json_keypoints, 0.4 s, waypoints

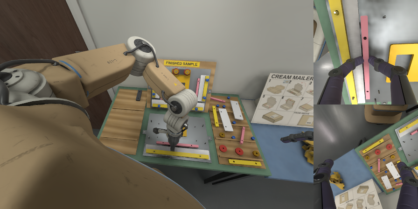R 416 -223 294, 0 0 -100, 0 100 0, 126, tips 0 -74 146, 0 74 147. L 290 130 35, 2 -3 -100, 83 56 0, 6, tips 0 12 145, 0 -10 146. Base. Head 40 52. Camera 75 48 630, 47 40 -79, 64 -77 0
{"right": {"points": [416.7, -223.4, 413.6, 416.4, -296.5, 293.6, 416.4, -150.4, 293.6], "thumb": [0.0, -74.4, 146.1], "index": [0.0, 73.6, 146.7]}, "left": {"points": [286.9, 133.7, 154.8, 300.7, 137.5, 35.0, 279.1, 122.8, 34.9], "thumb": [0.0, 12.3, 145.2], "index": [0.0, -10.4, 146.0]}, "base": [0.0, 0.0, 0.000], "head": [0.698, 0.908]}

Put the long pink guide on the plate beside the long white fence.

{"right": {"points": [416.7, -223.4, 413.5, 416.5, -296.6, 293.6, 416.5, -150.5, 293.5]}, "left": {"points": [287.3, 133.7, 148.9, 298.6, 135.7, 29.1, 282.1, 124.4, 29.0], "thumb": [0.0, 4.8, 142.0], "index": [0.0, 0.7, 140.6]}, "base": [0.1, 0.0, 0.000]}
